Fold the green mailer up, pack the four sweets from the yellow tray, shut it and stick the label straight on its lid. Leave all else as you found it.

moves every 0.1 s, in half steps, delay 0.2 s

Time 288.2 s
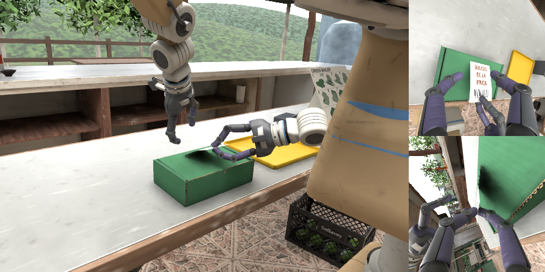C519 R512566423412536530526591467000t500495645i500507646e625539428 L492558431511586550554452569050t500533647i500467647e473468344

R504516490497500497500 L515548519507516499500t500494500i500506500
R504512490 L503536503t500494500i500506500e504548507
R504504493499500499500 L500528497t500494500i500506500e500540500
L499528496t500494500i500506500e503534500
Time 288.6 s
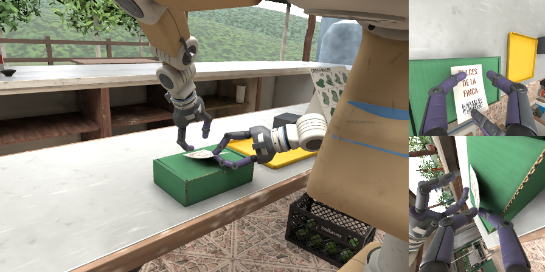C519 R513570422412538529528590465000t500495645i500507646e626539427 L499567439522584550567450555038t500526647i500472647e482481353

R501498499 L500528497501500501500t500494500i500506500e507530504
L500526497t500494499i500504500
L503520497t500494499i500501502
Lt500494500i500498504
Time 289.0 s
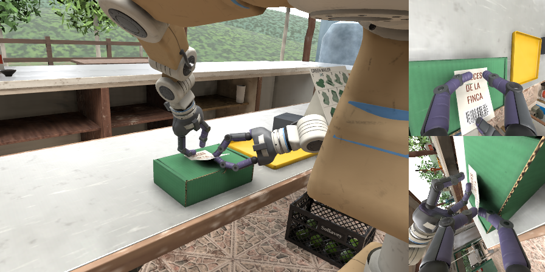C519 R513571421413539529528589464000t500495645i500507646e626540427 L498573439521583551567450554014t500518647i500487644e482487353

L507510499t500495500i500496504
Lt500495500i500496504
Lt500495500i500496505
Lt500495500
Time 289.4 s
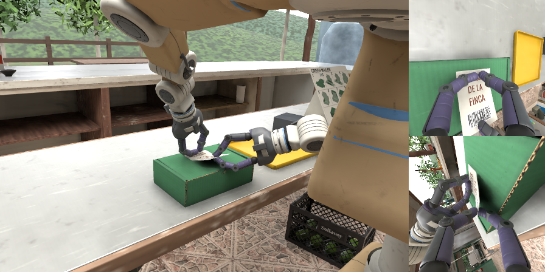C519 R513571421413539529528589464000t500495645i500507646e626540427 L498574439521583551568450554000t500511646i500495642e482488353

Rt500508496i500490496 Lt500495499i500497504
Rt500503499i500496499 Lt500495499i500498504
Rt500499500i500501500
Rt500497500i500503500 Lt500494498i500496502
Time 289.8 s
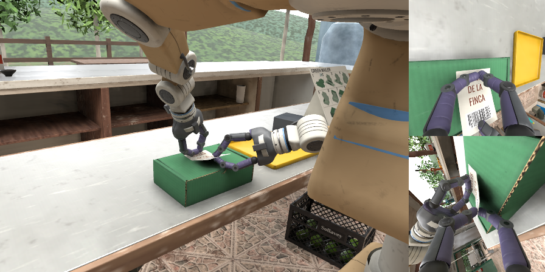C519 R513571421413539529528589464000t500495645i500507646e626540427 L498575439521583551568450554000t500509647i500497643e482488353

Rt500495500i500505500 Lt500492497i500498501
Rt500492500i500508500
R501496499i500509500 Li500498501
Ri500510501
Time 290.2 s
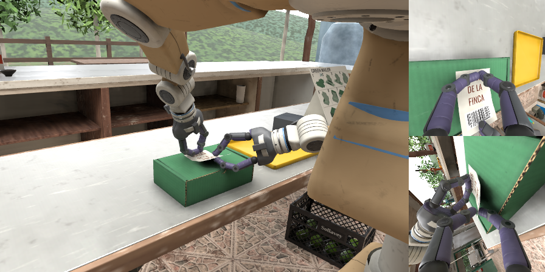C519 R513571421413539529528589464002t500490645i500509646e626540427 L499575439521583551567450554000t500509648i500498643e482488353

Ri500509501 Lt500494497
Rt500499501i500509502 Li500497502
Ri500509502
Ri500510502
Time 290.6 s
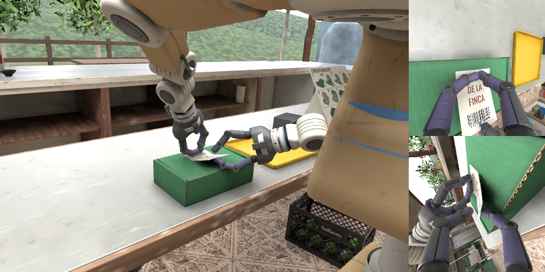C519 R513570421413539529528589464011t500485645i500513645e626540427 L499575439521583551567450554000t500509647i500498643e482488353

Lt500495497
Ri500510503
Ri500511503 Li500496502
Lt500495498
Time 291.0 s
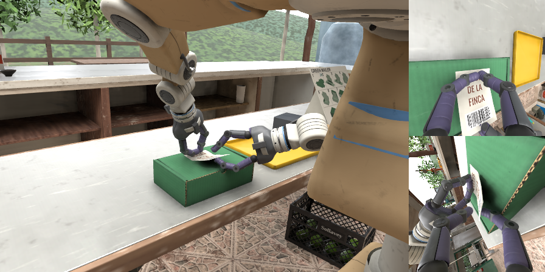C519 R513570421413539529528589464013t500485646i500514645e626540427 L499575439521583551567450554000t500509647i500498643e482488353

hold
Lt500496498
R504504496 Li500495502
R507504490i500511503
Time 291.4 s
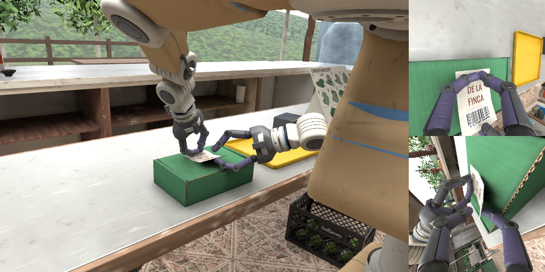C519 R513570421413539529528589464014t500485646i500515646e626540427 L499575439521583551567450554000t500510647i500498642e482488353

R513504485 Lt500496498
R514504480
R517504478
R519502479i500509501 Lt500497498
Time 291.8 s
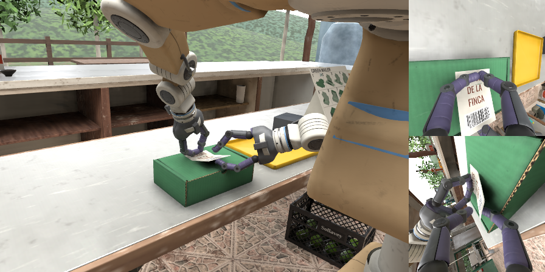C519 R514570420413539529528589464015t500485646i500516648e626540427 L499575439521583551567450554000t500510646i500498642e482488353

R517498478i500498499 Li500494503
R517498478i500496499
R516498479i500493498
R511498486i500494499 Lt500497499
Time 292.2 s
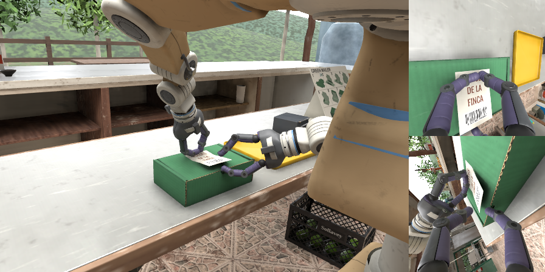C519 R517571416413539529528589464022t500485646i500523648e628542425 L499575439521583551568450554000t500510646i500498642e482488354

R504498493i500495499
hold
hold
hold
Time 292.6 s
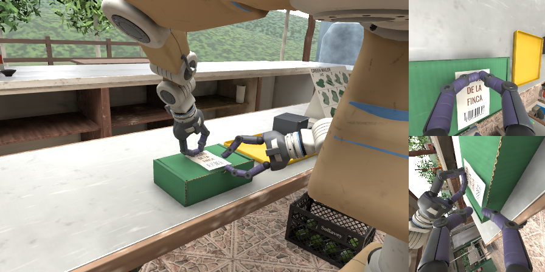C519 R519571414413539529528589464015t500485646i500516647e629543424 L499575439521583551567450554000t500510646i500498642e483488354

hold
hold
R499496496
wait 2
R501498499
Lt500497499i500493503
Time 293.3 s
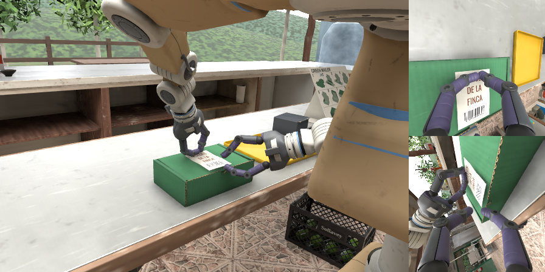C519 R519571414413539529528589464014t500485646i500515647e628543423 L499575439521583551567450554000t500510646i500498642e482488354

R509496489 L504494496
R520490475 L510478496
R526482475 L519472485i500495502
R526476489499498499500 L530480468t500494497i500505498
R528472506496500496500 L529500466t500490495i500513494
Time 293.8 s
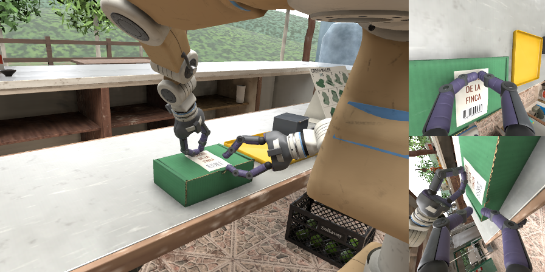C519 R520570413413539529528589464014t500485646i500515647e629544422 L499574439521584551568450554000t500509646i500495643e482487353

R535468519493500493500 L517522478t500502501i500496502
R544464527489500491500e535454555 L509526489t500503502
R549460533486500489500 L504514496
R542466529489500491500 L504498493
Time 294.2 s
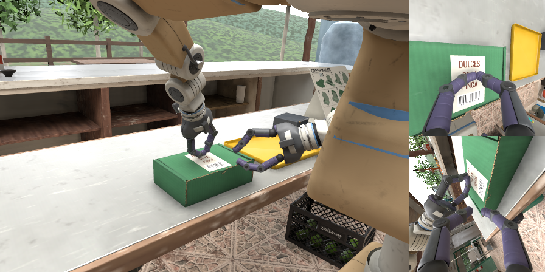C519 R527565412414543527531587462014t500485646i500515647e634541426 L504573434521583551567450554000t500506644i500493644e479485351

R524482516494500494500 L507480493
R507494501 L513474485t500502500i500491503
L523480469t500498498i500501499
L524500465t500493496i500510495
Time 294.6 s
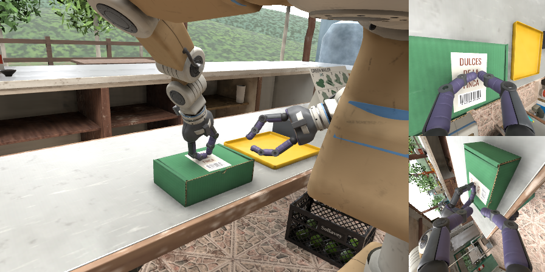C519 R534559418416549524535582456014t500485646i500515647e641531436 L505574433521584551568450554000t500509646i500493644e478485351

L516524476t500490495i500514493
L507530490i500511496
L503516497t500500501i500500501
L503496494t500502501i500496502
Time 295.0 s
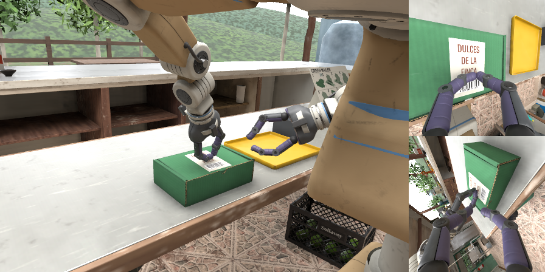C519 R535559418417550524536582455014t500485646i500515647e641531437 L509574428521583551567450554000t500506644i500493643e476484349

L504478493
L513472485
L523478472t500498499i500501500
L524502468t500493497i500508497
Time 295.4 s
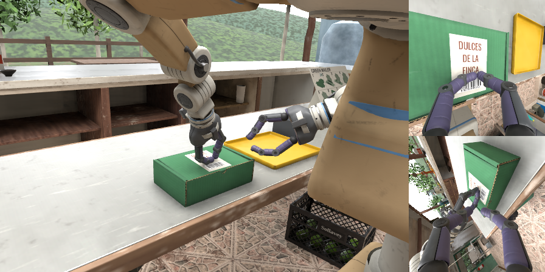C519 R535559418417550524536582455014t500485646i500515647e641531437 L510574427521584551567450554000t500508645i500492644e476484349

L514524480t500491496i500511495
L507530490t500493497
L501516496t500499500i500501500
Lt500502501i500496502
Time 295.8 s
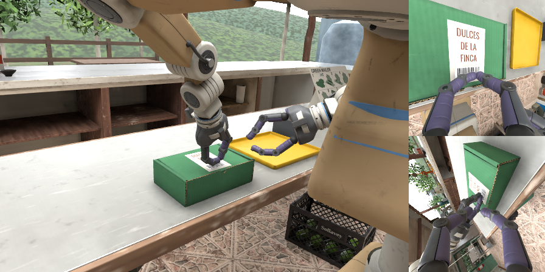C519 R535559418417550524536582455014t500485646i500515647e641531437 L514574423521583551567450554000t500505644i500493644e475483347

L501506496t500501500
hold
hold
hold
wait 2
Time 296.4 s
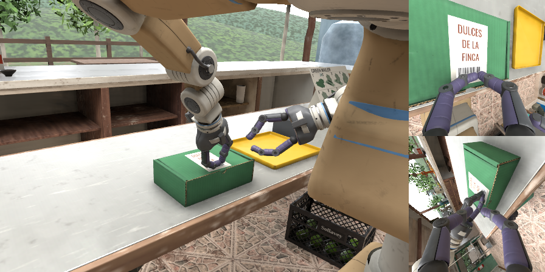C519 R534559418417550524536582455014t500485646i500515647e641530437 L514575423521583551567450554000t500509645i500495642e475485348

hold
R503492497t500494500i500506500 L501478496
R503486497t500487500i500513500 L501452496t500504500i500491503
R501482496 L494436494t500512501i500487503
R500482494 L486436486t500516501i500486502
R500482494 L473438476
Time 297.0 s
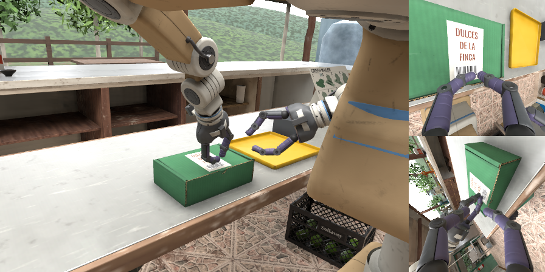C519 R535557418417550524536582455030t500476647i500523647e641530437 L514569422521583551567450554005t500511645i500489645e474482347

R501482496 L464438466t500505500
R501484496 L452440457
R501486496 L448448453e471460447
R501490496 L464464469t500499500
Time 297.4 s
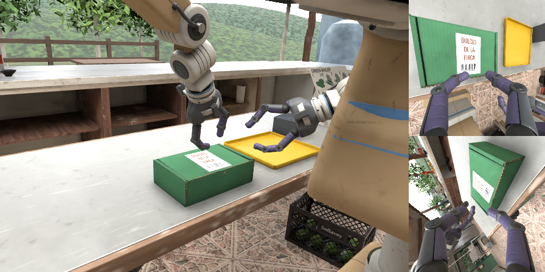C519 R535554418417550524536582455040t500472646i500528647e641528439 L508557417521583551567450554031t500524646i500477646e469472340

L486484486
Li500501500
hold
hold
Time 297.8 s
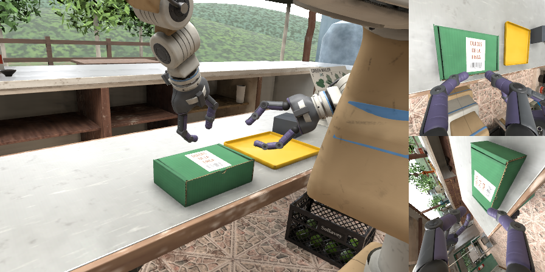C519 R535553418417550524536582455040t500472646i500528647e640527440 L501551412521583551567450554030t500523646i500476647e464466332

hold
R501500493 L500498497
L499498496
hold
hold
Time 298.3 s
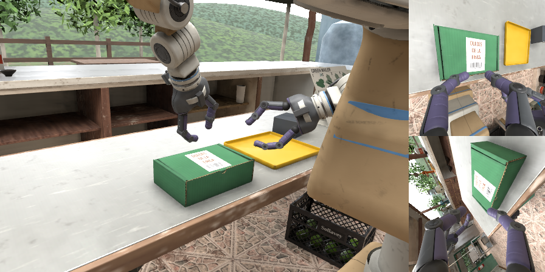C519 R535553418417550524536582455040t500472646i500528647e640527439 L501551412521583551567450554029t500523646i500477646e464466332

hold
hold
hold
hold
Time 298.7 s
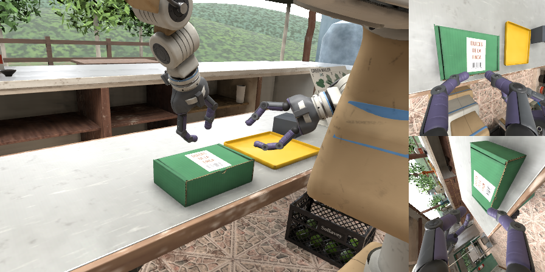C519 R535553418417550524536582455040t500472646i500528647e640527439 L501551412521583551567450554029t500523646i500477646e464466332

hold
hold
hold
hold
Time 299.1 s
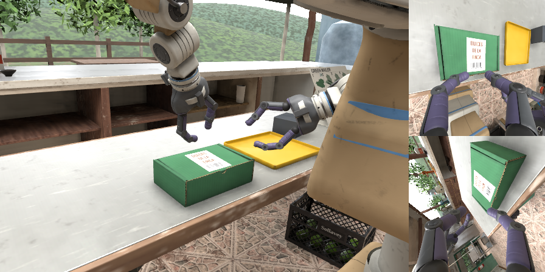C519 R535553418417550524536582455040t500472646i500528647e640527439 L501551412521583551567450554029t500523646i500477646e464466332

hold
hold
hold
hold
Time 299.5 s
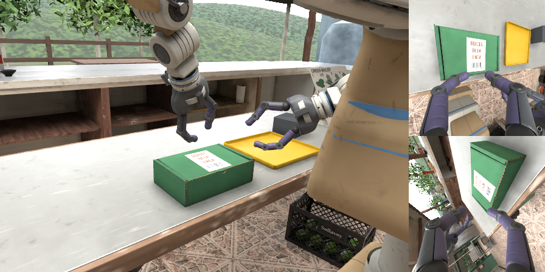C519 R535553418417550524536582455040t500472646i500528647e640527439 L501551412521583551567450554029t500523646i500477646e464466332

done
